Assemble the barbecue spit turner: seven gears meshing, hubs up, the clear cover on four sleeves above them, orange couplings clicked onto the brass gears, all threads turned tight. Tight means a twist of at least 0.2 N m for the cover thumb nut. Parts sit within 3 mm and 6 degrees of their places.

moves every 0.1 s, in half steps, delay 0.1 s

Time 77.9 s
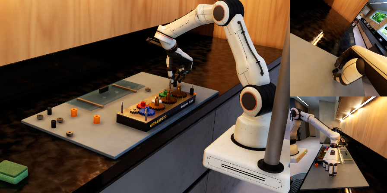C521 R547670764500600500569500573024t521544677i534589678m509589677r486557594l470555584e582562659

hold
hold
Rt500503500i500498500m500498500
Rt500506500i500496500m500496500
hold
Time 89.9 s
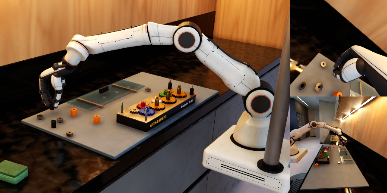C521 R414662656499600500420500560007t522552677i534582678m509580678r486559581l469559573e545576625

R616460483499530498500t501509497i498495498r500502499
R626466483501532497500t501510497i498494498m499496498
R630466482500534496500
R629466480500534496500
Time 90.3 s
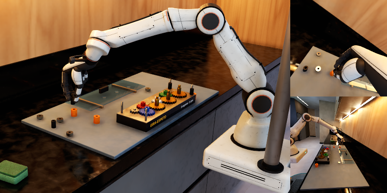C521 R439654652498600500436499577007t522553676i534582678m509580677r486561580l469560572e564559620

R629466480500534496500r500501499
R631466479500534494500
R626466481498532494500
R614470484498530494500
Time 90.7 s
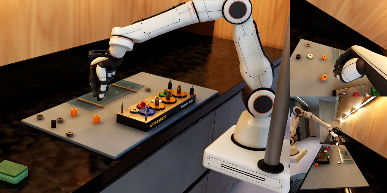C521 R466647647497600500457499590007t522553676i534582678m508580677r486561579l469560572e585549617

R598474488500526494500
R574482491500518494500
R549488494500512494500
R526494496
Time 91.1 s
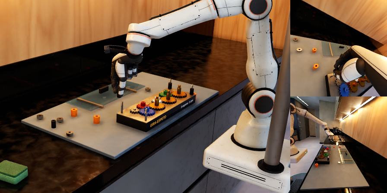C521 R482642645498600500471499596007t522553676i534582678m508580677r486561579l469560572e596546616

hold
R503500501499500498500
R501500502
hold
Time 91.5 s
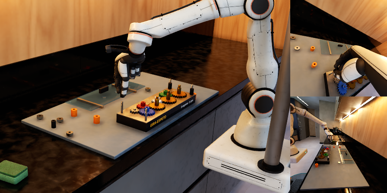C521 R483642645500600500471500596007t522553676i534582678m508580677r486561579l469560572e597546616

hold
hold
R504512499501500502500
R503524497500500504500
R504524499
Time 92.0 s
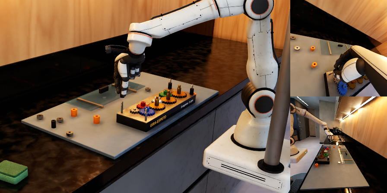C521 R483644645499600500471499596007t522553676i534582678m508580677r486561579l469560572e596546616

R505516502
R503516503
R503522501
R503534501
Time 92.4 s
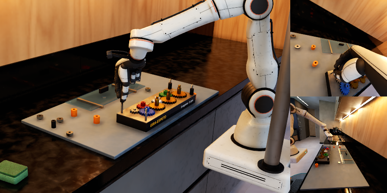C521 R483649645498600500471499596007t522553676i534582678m508580677r486561579l469560572e595546616

R503544501501500502500
R503546501
R503540501
R503520501
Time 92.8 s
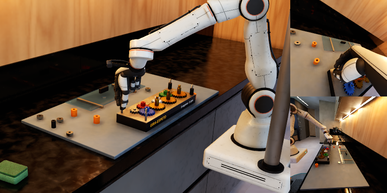C521 R483658645498600500471499596007t522553676i534582678m508579677r486561579l469560572e591547615

hold
hold
Rt500510498i499493498m500497500
Rt500507498i499495498m500498499
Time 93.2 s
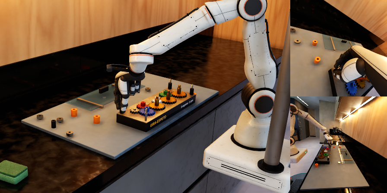C521 R483660645497600500471499596007t522553676i534582678m508579677r486561579l469560572e591547615

R503500501t500502499i500498499m500499499
R503502501t500499499i500501500m500500499
R503498501t500499500i500502500m500501500
R503490501t500498500i500502500m500502500
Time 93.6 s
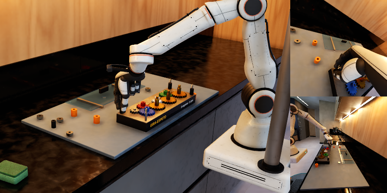C521 R483660645497600500471499596009t521551676i534583678m508580677r486561579l469560572e591547615

R503476501t500498500i500503500m500503500
R500458500t500494500i499506500m500507500r500499502l500499502
R493434498i500505500m500507500r500500505l500500504
R481420495i500503500m500505501r500499506l500498505
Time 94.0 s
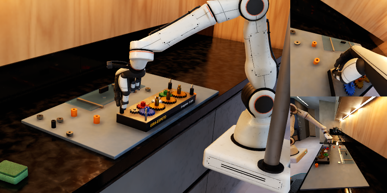C521 R483654645497600500471499596018t521547676i534588678m508585677r486561581l468559573e594546615

R445432485499492498500t500498500r500495506l501497508
R408460473501484497500i500499500r500496506l501498505
R386500467501482497500r500500505l501500504
R382528466500482500500r500501505l501500502
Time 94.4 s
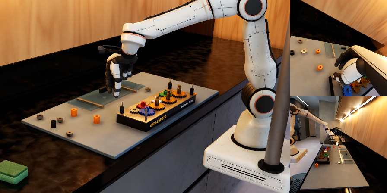C521 R469642641499600501465499594023t521544676i534589678m508589678r486556589l469557581e583550614

R380540467498480501500m501501500r500500503l501500502
R382540466499480503500r500500503
R382538466499482503500r500500502l500499502
R384540466501482502500
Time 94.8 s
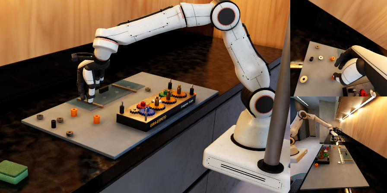C521 R443650633501600500452500588024t521544676i534589678m509589678r486558593l470557583e560561612

R399534471501484504500
R413530474500486504500
R434520480498488505500l501500500
R456514487500492504500
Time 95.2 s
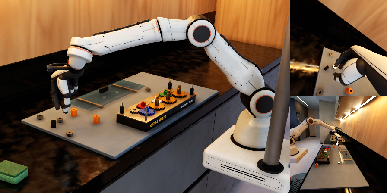C521 R422658627502600501443501582024t521544676i534589678m509590678r486557594l469556585e545576610

R479506495500496504500
hold
hold
hold
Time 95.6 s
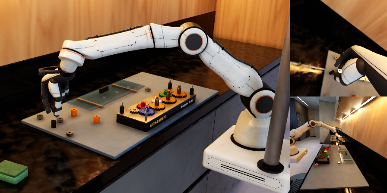C521 R418659626501600500441500581024t521544676i534589678m509590678r486558594l470556585e543578610

R502510499
R502524499
R503536501
R503538501
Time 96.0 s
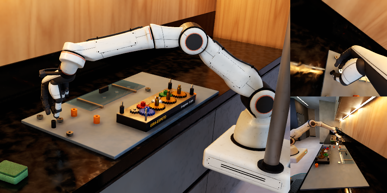C521 R417663625500600500441500581024t521544676i534589678m509590678r486558594l470556585e543579610

R503536501
R503528501
R503514501
hold
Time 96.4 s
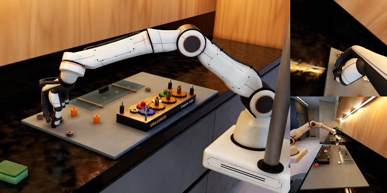C521 R417670626500600500441500581024t521544676i534589678m509590678r486558594l470556585e541580610

hold
Rt500502500i500497500m500497500
Rt500504500i500495500m500494500
Ri500495500
Rt500504500i500495500m500494500
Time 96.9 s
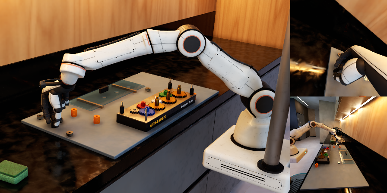C521 R417671626500600500441500581017t521547676i534585678m509586678r486558594l470556585e542580610

Rt500504500i500495500m500494500
Ri500495500m500494500
Rt500499500i500494500m500499500
Rt500502500i499499500m499498499
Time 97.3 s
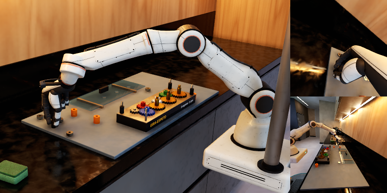C521 R417670626500600500441500581010t521549677i534580679m510580679r486558594l470556585e542580610

Rt501507498i499498499m499497498r500500498l500500498
Rt501510497m499496498r500500496l500500496
Rl501500496
Rt500507498i499496498m500495498r500500496l501501496
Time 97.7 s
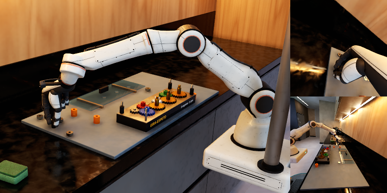C521 R417670626500600500441500581008t522550676i534580679m509580678r486557591l470556582e542580610

Ri499495498r500500496l501501496
Rr500500496
Rr499501496l500501497
R504494500m500496499r499501496l500501497
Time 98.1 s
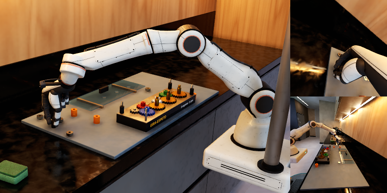C521 R417671626500600500441500581008t522550676i534580678m509579678r486557586l470557578e542580610

R504480500
R511464500r500501497l500501497
R537454501501504502500
R568454504500508500500r500502498
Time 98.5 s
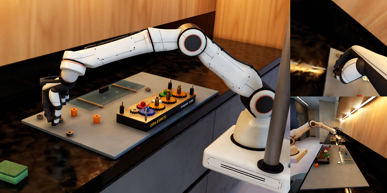C521 R419666626500600500441500581008t521550676i534580678m509579679r486558582l469558574e545576610

R598458505500510500500
R617466504500512500500t500508498m500495498r499502498
R628470504499514498500t500510498l500501499
R631470505500514496500t500511497i499495498m500494497
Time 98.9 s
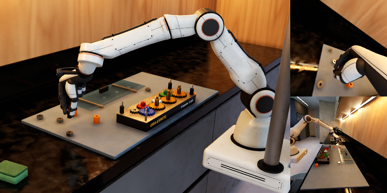C521 R440658626498600500448499585008t521550676i534579678m509579679r486560581l469559573e564559611

R628470504500514496500r500501499
R628470504500514496500t500510497m499494497
R631470505500516496500i499495499
R628472504499516496500
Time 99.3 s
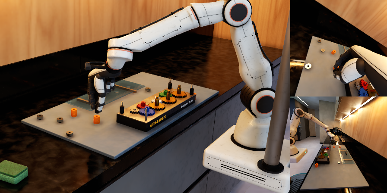C521 R467651627498600500457499590007t521550677i534579678m509579678r486561580l469560572e586548612

R626472503499514496500
R626472505500514496500
R614474505500512496500
R596478504500510494500
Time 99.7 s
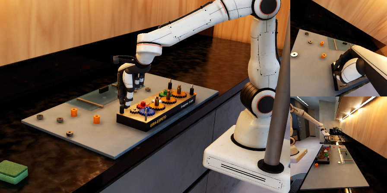C521 R493645628497600500466499594007t521550677i534579678m509579678r486561580l469560572e609544615

R574484503500508494500
R548490503500506496500
R525496503
R509498501
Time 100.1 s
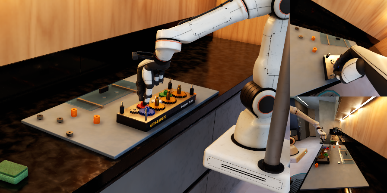C521 R507642629498600501471499596007t521550677i534579678m509579678r486561580l469560572e619545617

hold
hold
R501500502499500498500
hold
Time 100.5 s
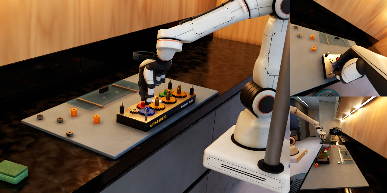C521 R508642628499600501471499596007t521550677i534579678m509579678r486561580l469560572e618545617

R500506500
R500518500
R500524500
R501518504
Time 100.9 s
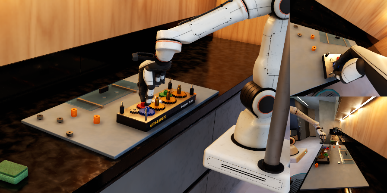C521 R507645628500600500471500596007t521550677i534579678m509579678r486561580l469560572e617545617

R501514504
R501518504
R503528501
R503542501
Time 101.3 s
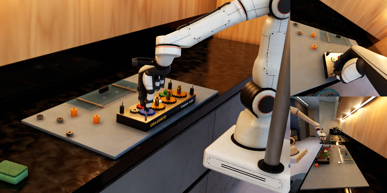C521 R507649629500600500471500596007t521550677i534579678m509579678r486561580l469560572e615544616

R503548501
R501542502
R501530502
hold
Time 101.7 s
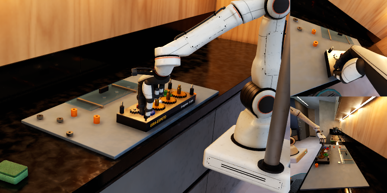C521 R507659629500600500471500596007t521550677i534579678m509579678r486561580l469560572e610544615

R503500501
hold
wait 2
R501500502
hold
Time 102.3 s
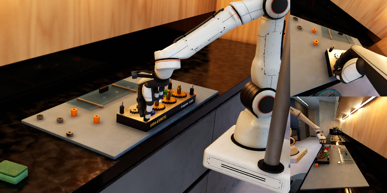C521 R507660629500600500471500596007t521550677i534579678m509579678r486561580l469560572e610544615

hold
R501502502t499508498i499496499m500496499
R501504502t500503499i500499499m500499499
R501500502t500499500i500501500m500501500
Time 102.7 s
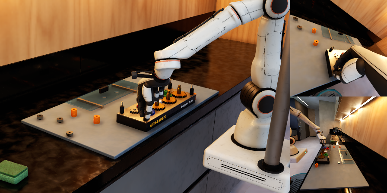C521 R507660629500600500471500596008t521550677i534579678m509579678r486561580l469560572e610544615

R503492501t500499500i500502500m500502500
R503476501t500498500i500502500m500502500
R501456502t500498500i500503500m500502500
R494430511t500495500i500508500m500507500r500499502l500499502
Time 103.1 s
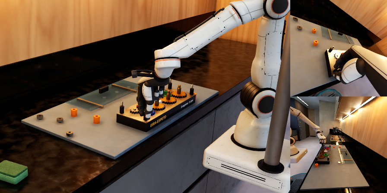C521 R507657629500600500471500596012t521548677i534581678m509581678r486561580l469560572e613544616

R487412527t500498500i500504500m500504500r500500504l500500504
R470430561499490498500t500495500i500506500m500507500r500499506l501497507
R451460596499478498500t501499500r500499504l501497508
R442496615500472500500r500495506
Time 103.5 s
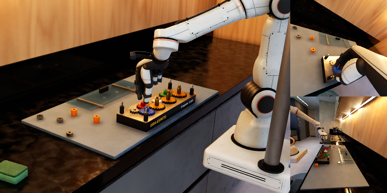C521 R502642638501600500466500594023t521543677i534588678m509588678r486560585l469558578e615544616

R437516621501472502500r500497506
R438528623503474503500r500499507l501500502
R438528623504474505500r500500503l501500502
R440528622504474505500r500500502
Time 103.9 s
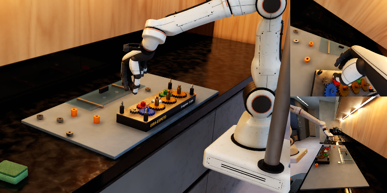C521 R489645663502600499447502585025t522543677i534589678m509590678r486557592l469556583e602545618

R440526622504476505500r500500501l501499502
R439528620502476506500
R438528623502474506500
R440528622504476505500
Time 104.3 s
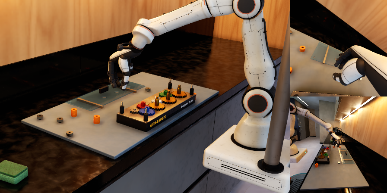C521 R475652688502600499432503573025t522543677i534590678m509590678r486557594l470555585e585550629

R443526619504478505500
R449524606502478506500
R454520593502480506500
R467514571504486505500
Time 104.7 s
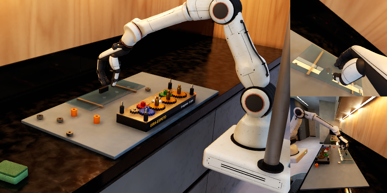C521 R463657712502600499420503560025t522543677i534590678m509590678r486557594l470555585e571560644

R478510547504492505500
R490506523
hold
R502500499501500502500
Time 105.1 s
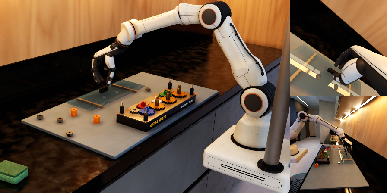C521 R458659721501600500417501555025t522543677i534590678m509590678r486557594l470555585e568564648

hold
hold
hold
hold
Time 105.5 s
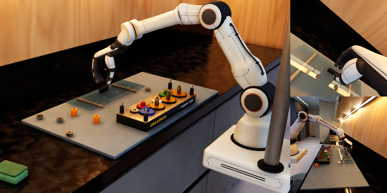C521 R458659721500600500417500555025t522543677i534590678m509590678r486557594l470555585e568563648

hold
R501498497
hold
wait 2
R502514499
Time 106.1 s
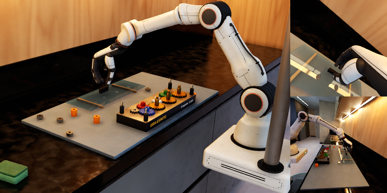C521 R458659720500600500417500555025t522543677i534590678m509590678r486557594l470555585e568563648

R502532499
R502542499
R502536499
R504520499
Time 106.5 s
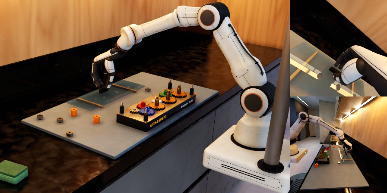C521 R458666720501600500417500555025t522543677i534590678m509590678r486557594l470555585e566565649

hold
hold
Rt500503500i500497500m500496500
Rt500506500i500495500m500494500
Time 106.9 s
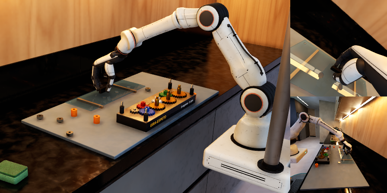C521 R458668720500600500417500555025t522543677i534589678m509590678r486557594l470555585e566565649

Ri500495500
Rt500505500i500494500m500494500
Rt500505500i500494500m500494500
Rt500505500i500494500m500499500
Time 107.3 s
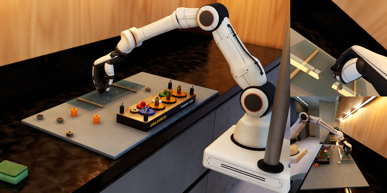C521 R458668720500600500417500555012t522550677i534583678m509583679r486557594l470555585e566565649

R502500499t500506498i499496499m500496498l500500499
Rt502520493i497491496m499490495r500501497l500501497
Rt503533486i496484493m499484492r500500496l501500496
Rt504536484i496482492m499483491r500500496l501501496
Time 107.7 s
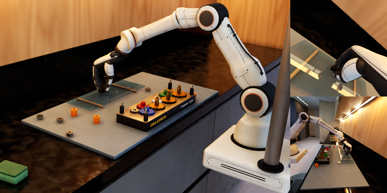C521 R458668720500600500417500555009t522551677i533581678m509581678r486557592l470556583e566565649

Rt504536484i497482493m499482491r500500496l501501496
Rr500500496l501501496
Rr500501496
Rr500501496l500501497
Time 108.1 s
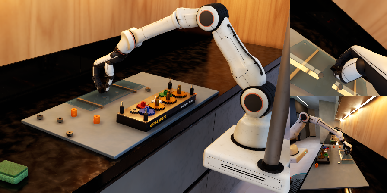C521 R458668720500600500417500555007t522552676i534581678m509581678r486557587l470557578e566565649

Rr500501496l500501497
R503494501
R503478501r499501496l500501497
R504456499
